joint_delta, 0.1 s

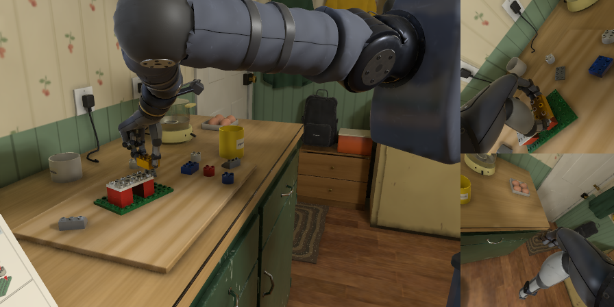R joints 74 56 -52 131 63 -100 63, 464 -208 252, 0 0 -100, 100 0 0, 96, tips 15 -12 123, 21 106 124, 4 106 125, -13 107 122, -28 104 102. L joints 25 98 -43 119 55 -47 59, 452 466 102, 1 0 -100, -96 -29 -1, 41, tips 15 -15 124, 24 -72 125, 6 -72 125, -10 -41 57, -21 -40 52. Torso joints 769. Base. Camera -374 703 390, 83 -46 -31, -49 -87 0

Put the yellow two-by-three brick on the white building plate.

R500499499499499500500500 L496559464488506535555485t503465490i498518495m499518494r500500500l500500500 B500500500
